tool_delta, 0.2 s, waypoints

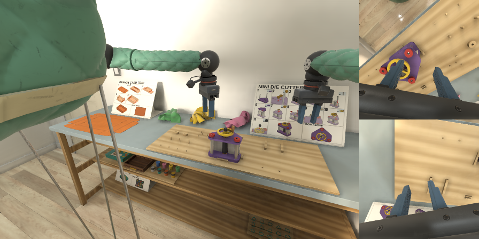R 480 266 619, 0 100 0, -99 0 11, 35. L 113 244 715, 1 100 0, -22 0 98, 60. Base. Camera 458, -2 36 93, 100 5 0

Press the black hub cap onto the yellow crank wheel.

R500500500 L539533483500501485500 B500500500
